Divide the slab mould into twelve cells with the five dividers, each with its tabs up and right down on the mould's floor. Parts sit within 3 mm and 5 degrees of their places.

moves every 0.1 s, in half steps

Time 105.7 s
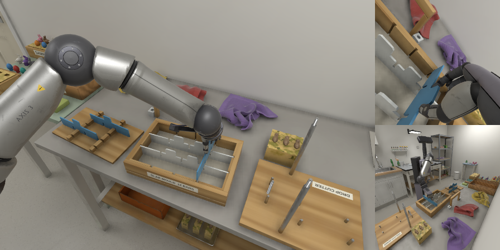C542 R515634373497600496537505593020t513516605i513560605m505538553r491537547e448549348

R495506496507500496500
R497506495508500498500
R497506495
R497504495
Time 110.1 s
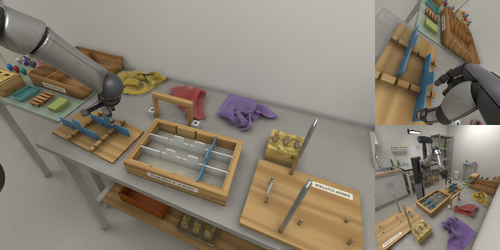C542 R429630403500600500440500580032t512508605i512569606m505536562r491534555e409531352

R368500545500456500500
R368500545500456500500
R372502543500456500500
R383518538500460500500
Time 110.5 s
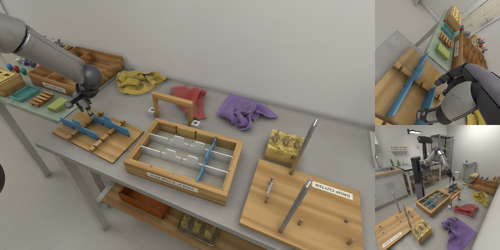C542 R406630411501600500421501562032t512508605i512569606m505536562r491534555e399533355

R402536531500468500500
R437548519500480500500
R467546511501490502500
R489530505501496502500
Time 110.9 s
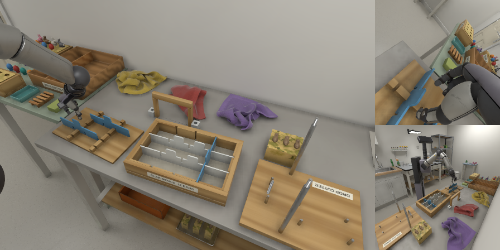C542 R393637415501600500413501549032t512508605i512569606m505536562r491534555e394540360

hold
R499502498
hold
hold
hold
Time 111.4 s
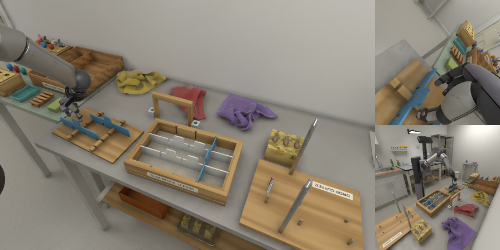C542 R393639415500600500413500549032t512508605i512569606m505536562r491534555e395541361

hold
R501496497
hold
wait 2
R497510495e507502503
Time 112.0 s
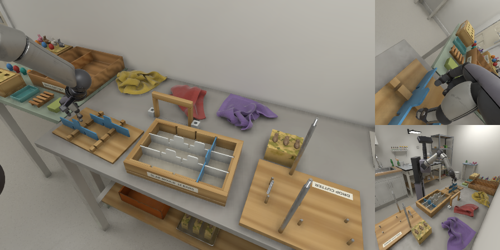C542 R393639415500600500413500549032t512508605i512569606m505536562r491534555e395541361

R496520493e509506506
R496528493e509512511
R495528496t500503500i500497500e506514510
R496522498t500504500
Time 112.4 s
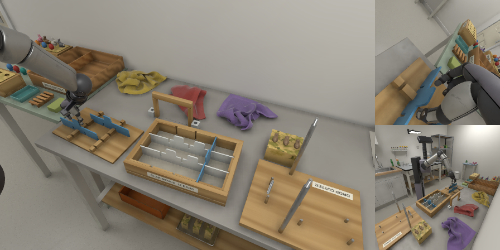C542 R393643415500600500413500549031t512509605i512569606m505536562r491534555e396542362

R496516498t500504500i500497500
Rt500504500i500494500
R499502498t500504500i500493500
Rt500504500i500493500
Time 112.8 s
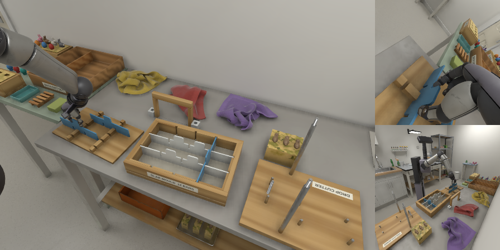C542 R393645414500600500413500549023t513514605i512563606m505536562r491534555e397544363

Rt500505500i500492500
Rt500501499i500496499
R499496498t500507499i501492498m500500499r500500499
R499482498t501512498i502488497m500500497r500500497
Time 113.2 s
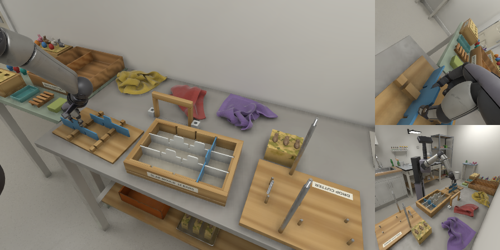C542 R393645415500600500413500549021t512514605i512559606m505536562r491534555e397544363

R499462498t501514498i502488497
R498428497i502488497m500500497
R504402495500502500500t501512498i501488497m500500497r500500498
R527388486500512500500r500500498
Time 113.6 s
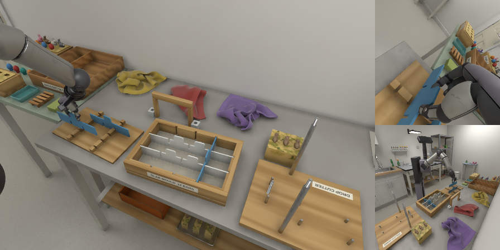C542 R393636415500600500413500549020t513515605i513559606m505537558r491534552e395538359

R557394477500522500500m500500497r500500498
R588424468500534500500i502489497r500500498
R609458460500542500500
R619484456498548501500m500500498r500501498e546472475
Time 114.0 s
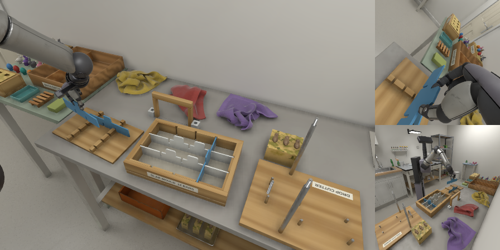C542 R406621410500600500423500563020t513515605i513559605m505537555r491534550e396529350

R623494456497550499500e551480481
R623498456497550499500
R623498456499548498500t501511498i501489498m500501499r500501499
R621498457499548498500
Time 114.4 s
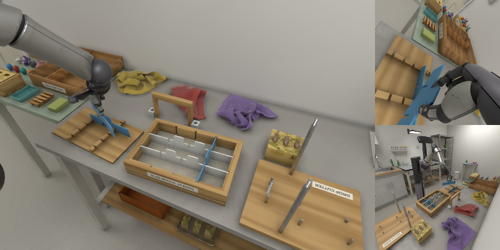C542 R427621403499600499444500583020t513515605i513559605m505537554r491535548e405526347

R621498457499548498500
R621498457499550498500
R623498456499550498500
R623498456499550498500
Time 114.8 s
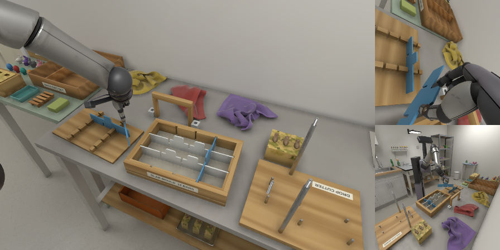C542 R448621395500600499471501596020t513515605i513559606m505538553r491536548e412526346

R621498457497548499500e550510498
R621498457497548499500
R621498457499548498500
R623498456499550498500
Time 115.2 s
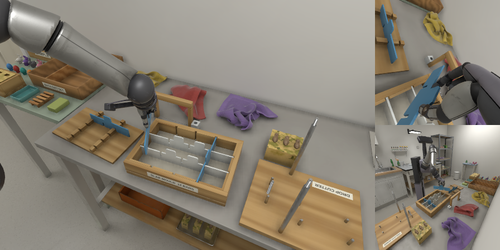C542 R470621388499600498499502600020t513515605i513559606m505538553r491536548e421528346

R621498457499550498500
R616502460499548498500
R606508462499542498500
R578518471499532498500
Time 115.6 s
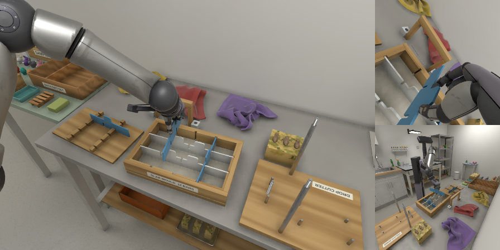C542 R490621381499600498527503596020t513515605i513559606m505538553r491536548e429533348

R551524481499522498500
R524520490e525512499
hold
hold
